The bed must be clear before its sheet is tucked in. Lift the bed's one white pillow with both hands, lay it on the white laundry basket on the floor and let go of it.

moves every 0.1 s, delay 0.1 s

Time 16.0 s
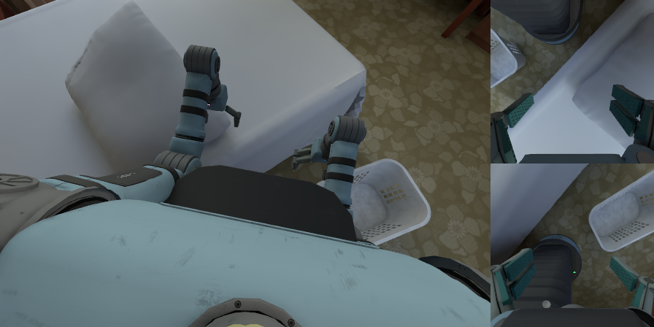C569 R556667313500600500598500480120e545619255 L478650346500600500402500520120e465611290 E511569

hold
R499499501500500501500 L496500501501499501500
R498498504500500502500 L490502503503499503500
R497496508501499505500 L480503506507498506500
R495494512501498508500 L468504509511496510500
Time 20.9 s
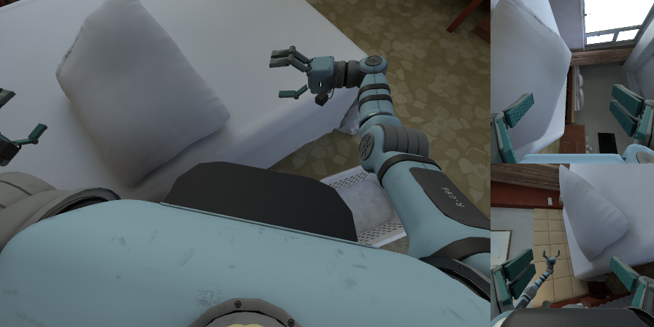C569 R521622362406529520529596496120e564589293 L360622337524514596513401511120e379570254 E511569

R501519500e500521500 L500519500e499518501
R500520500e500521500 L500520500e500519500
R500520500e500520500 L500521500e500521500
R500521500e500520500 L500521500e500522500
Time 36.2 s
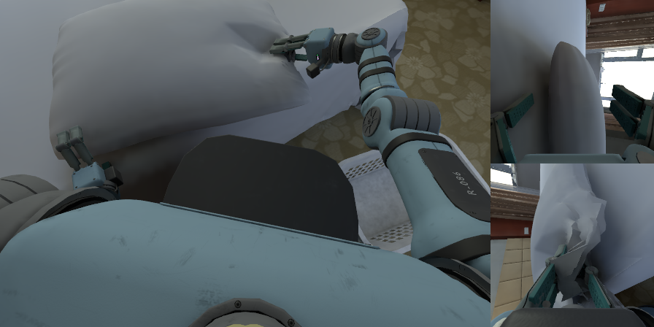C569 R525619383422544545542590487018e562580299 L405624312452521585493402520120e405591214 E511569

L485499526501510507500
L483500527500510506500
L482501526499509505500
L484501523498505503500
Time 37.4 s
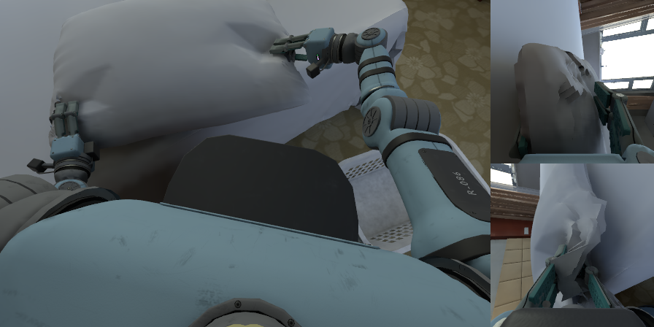C569 R525619383422544545542590487018e562580299 L393625331466520592506403524075e383576241 E511569

L500500502500500500490
L500499501500500500490
L500499501500500500490
L500500501500500500490
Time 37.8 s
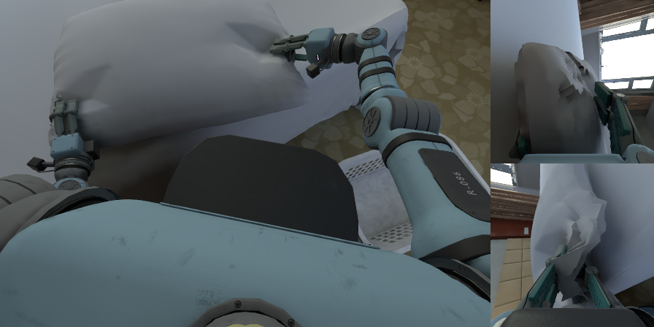C569 R525619383422544545542590487018e562580299 L392625331466520592506403523070e382576241 E511569

L500500501500500500490
L500500500500500500490
L501500500500500500490
L501500500500500501490
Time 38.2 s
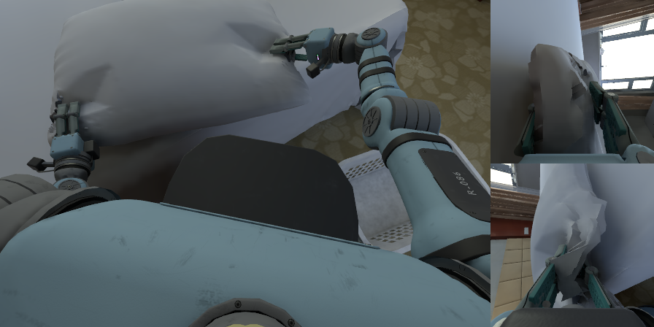C569 R525619383422544545542590487018e562580299 L393625331466520592506403523054e383576241 E511569

L500500501500500501490
L500500501499500500490
L500499501499500500490
L500499500500500500490
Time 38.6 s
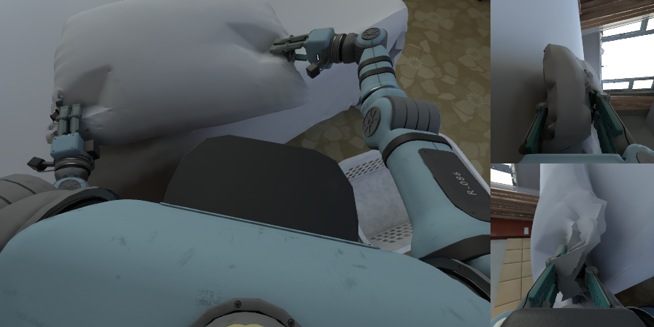C569 R525619383422544545542590487018e562580299 L392625331466521592506403524040e382576242 E511569

L500500500500500500490
L500500500500500501490
L500500501500500501490
L500500501500500500490
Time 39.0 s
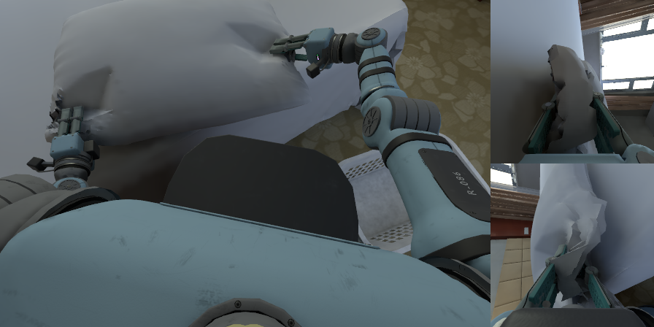C569 R525619383422544545542590487018e562580299 L392625331466521592506403524027e382576241 E511569

L500500500500500500490
L501500500500501501490
L501500501500501501490
L500500501500500501490
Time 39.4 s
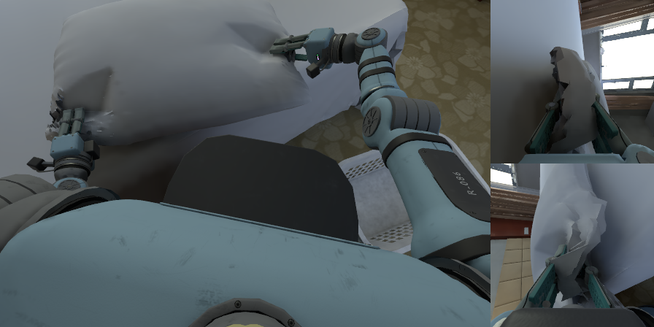C569 R525619383422544545542590487018e562580299 L393625331467521592506403524019e382576241 E511569

L500499500500500500490
L500499500500500500491
L500500501500500501492
L500500501500500501492
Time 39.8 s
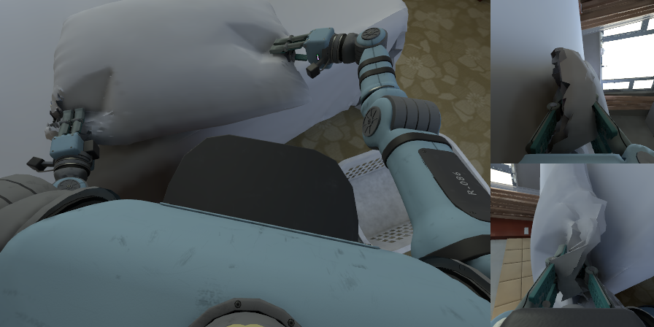C569 R525619383422544545542590487018e562580299 L392625331466520592506403524017e382576241 E511569

hold
hold
E498499
L500500500 E481494
E452485
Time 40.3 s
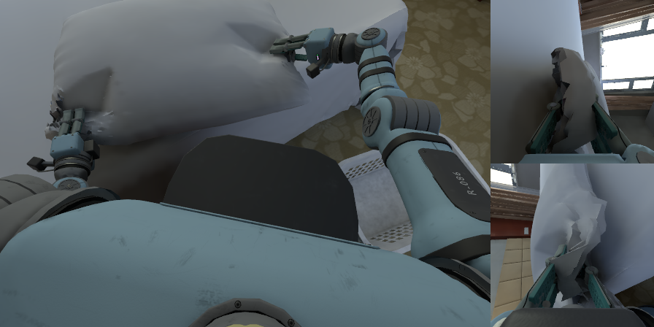C568 R522619384421544543543590487018e561580301 L391625329464521591505403524016e382576239 E510568

E419475
E396468
E389466
E403470
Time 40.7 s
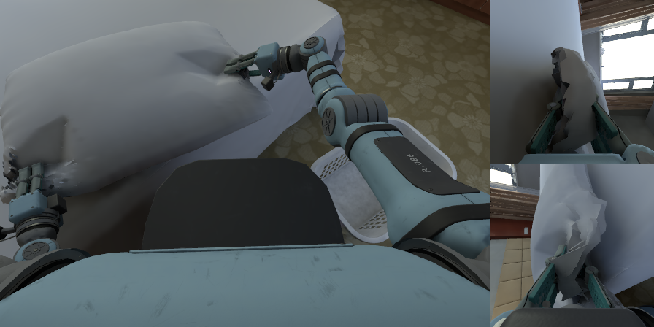C563 R474620381411544515544590502018e537581315 L367626287436521574497403524016e389577199 E491562

E434480
hold
hold
hold
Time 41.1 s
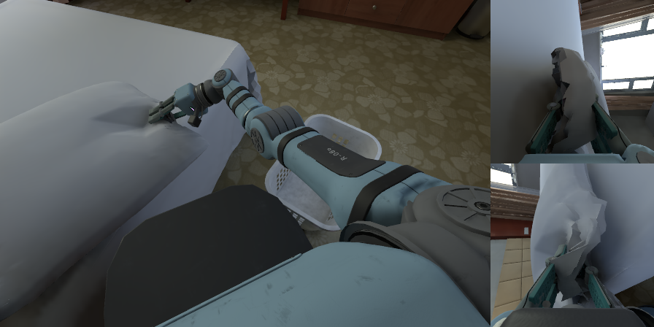C558 R435621367411544490542590514018e514583321 L359627246418521554490403522016e404579168 E475558

hold
hold
hold
R504498506500502501500 L501497505
R508494510500503502500 L501494512501501500500
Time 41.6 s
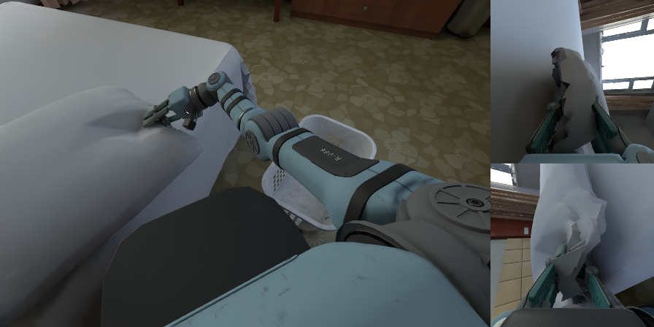C557 R435620367410543489541590514018e514583322 L359626247418520553490403522016e405579167 E474557

R516488515500503503500 L502489522502502500500
R523481520500503505500 L504483530503504500500
R527476522500503507500 L506477536503505501500
R530474522500503507500 L507473539504506501500
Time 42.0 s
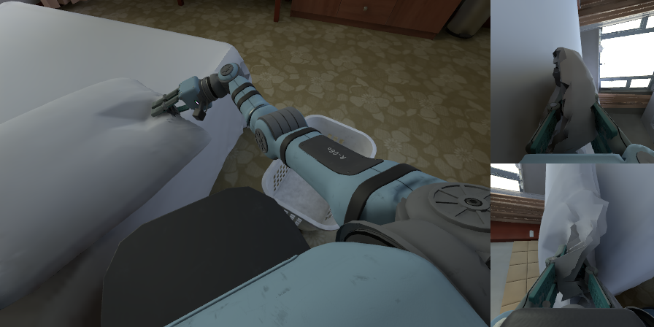C558 R445612375407537492536593513018e520584324 L360618260420518557491402519016e404584171 E474557

R531473520500502507500 L509470539505507501500
R531472517501502508500 L511469538505508502500
R534469516501502508500 L512467538505509502500
R537468515502501509500 L512466538506509501500
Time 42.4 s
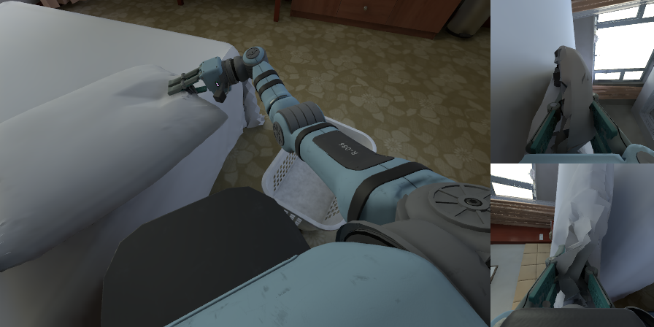C558 R459600383404529495528595513018e530584327 L365605277427514567493401513016e403591177 E474557

R541465515503501509500 L513465540507510500500
R546462515503502510500 L516462544508511500500
R547462511503501510500 L518461543508512500500
R547464508504501509500 L520459541508514500500
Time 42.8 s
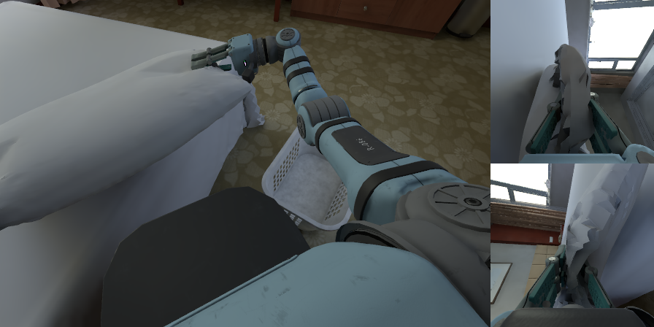C558 R476587388402519498518597516018e542582330 L370592293436509576493400506016e405603192 E474557

R549466505504501509500 L522461540508515500500
R553467502504501509500 L525463539507515499500
R555471500504501509500 L529467538505516499500
R557474497504501508500 L532469538504518500500
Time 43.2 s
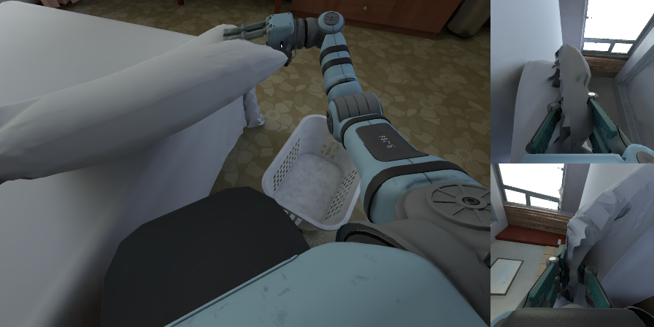C558 R499574390400509502510597520017e558580330 L381577311454505588491400501016e407610212 E474557

R556480494503500507500 L534475536502519500500
R556485491503500507500 L535480534500520501500
R557490489502501506500 L537486532499521502500
R558495487501501505500 L539491531497521503500
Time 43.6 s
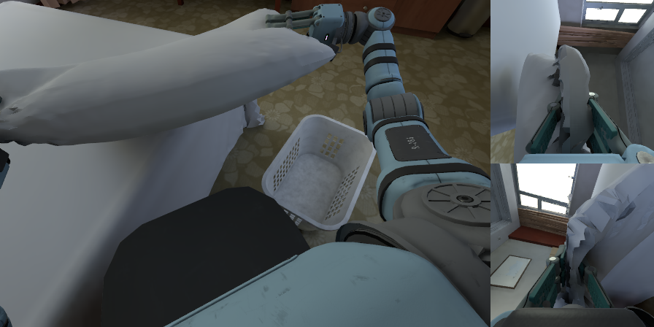C558 R523568387400502505503597523017e574578325 L396569327479506598493400505016e412612233 E474557

R557500484500501504500 L540495530496522503500
R554504483499502503500 L540499528496523504500
R551508481499502502500 L540503524496523504500
R549512480498501501500 L539506521496522504500
